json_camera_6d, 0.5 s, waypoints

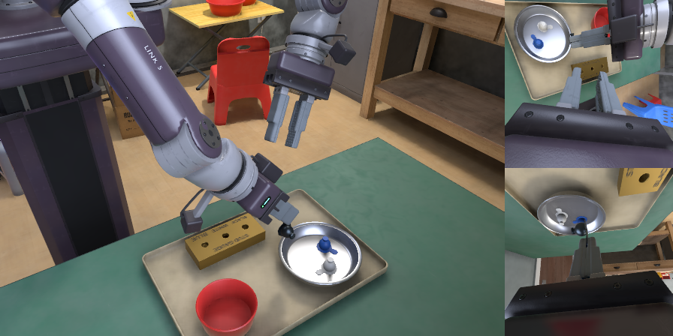R 53 69 624, 58 43 69, -54 -44 72, 0. L 47 -49 631, -26 96 7, -91 -22 -35, 26. Camera 531, 0 -81 -59
{"right": {"position": [0.053, 0.069, 0.624], "rotation": [-0.614, 0.789, 0.017, -0.540, -0.436, 0.720], "gripper": 0.000}, "left": {"position": [0.047, -0.049, 0.631], "rotation": [0.318, 0.155, -0.935, -0.911, -0.225, -0.347], "gripper": 0.026}}

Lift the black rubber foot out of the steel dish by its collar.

{"right": {"position": [0.012, 0.031, 0.620], "rotation": [-0.275, 0.845, -0.458, -0.842, 0.019, 0.540], "gripper": 0.000}, "left": {"position": [0.039, -0.032, 0.620], "rotation": [0.488, 0.256, -0.834, -0.702, -0.452, -0.550], "gripper": 0.026}}
